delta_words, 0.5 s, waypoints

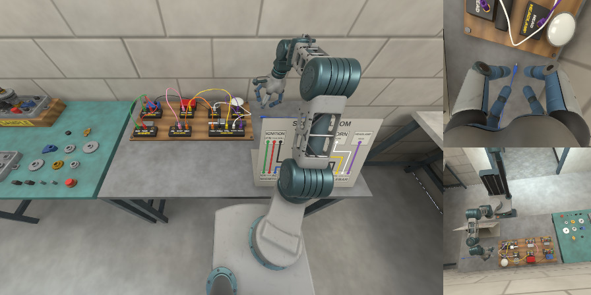R 222 558 651, -9 99 10, 49 -4 87, 43, tips 0 -31 157, 31 0 157, 0 31 157, -31 0 157. Base. Head 2 56. Camera 1534, 0 83 56, 100 0 0

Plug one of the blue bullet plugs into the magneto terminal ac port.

R right 22 down 72 away 16 tipnear 9 cw 10 tipleft 10i500500500m500500500r500500500 B500500500
